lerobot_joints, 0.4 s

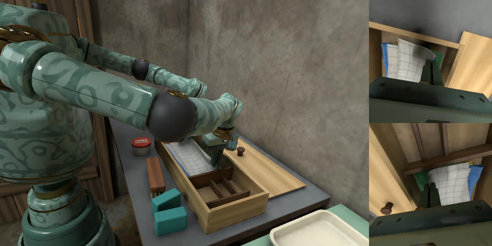R joints 80 32 -88 76 110 -88 -26, 549 -177 857, -2 14 -99, -100 -9 1, 3. L joints 79 4 -87 64 104 -110 11, 529 27 860, 0 13 -99, 100 10 1, 2. Torso joints 327. Base. Camera 242 -729 1263, 30 87 -39, 95 -31 3
{"right_j1.pos": 80.0, "right_j2.pos": 32.5, "right_j3.pos": -88.4, "right_j4.pos": 76.3, "right_j5.pos": 110.1, "right_j6.pos": -88.4, "right_j7.pos": -25.7, "right_grip.pos": 2, "left_j1.pos": 78.6, "left_j2.pos": 3.9, "left_j3.pos": -86.6, "left_j4.pos": 63.6, "left_j5.pos": 104.1, "left_j6.pos": -109.5, "left_j7.pos": 11.2, "left_grip.pos": 2, "t1.pos": 327.2, "forward.pos": 0.0, "left.pos": 0.0, "turn_left.pos": 0.0}

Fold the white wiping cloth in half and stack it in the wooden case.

{"right_j1.pos": 80.1, "right_j2.pos": 32.1, "right_j3.pos": -88.4, "right_j4.pos": 75.9, "right_j5.pos": 110.1, "right_j6.pos": -88.7, "right_j7.pos": -25.6, "right_grip.pos": 14, "left_j1.pos": 78.7, "left_j2.pos": 3.6, "left_j3.pos": -86.4, "left_j4.pos": 62.7, "left_j5.pos": 104.1, "left_j6.pos": -109.5, "left_j7.pos": 10.5, "left_grip.pos": 17, "t1.pos": 327.1, "forward.pos": 0.0, "left.pos": 0.0, "turn_left.pos": 0.0}
